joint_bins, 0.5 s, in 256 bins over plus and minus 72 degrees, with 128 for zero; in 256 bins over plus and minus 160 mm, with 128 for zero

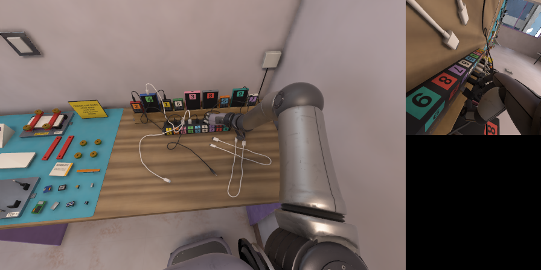R joints 109 25 4 81 -77 47 -44, 635 -200 907, 86 -4 -50, 6 100 4, 12, tips 15 22 91, 14 56 91, 6 37 62, -8 34 56. Torso joints 819. Base. Head -15 53. Camera 121 -21 1484, 58 -15 -80, -26 -97 0

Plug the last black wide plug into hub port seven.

128 128 128 128 128 128 128 11 128 129 128 129 124 128 128 128 128 128 128 128 128 128 128 128 128 128
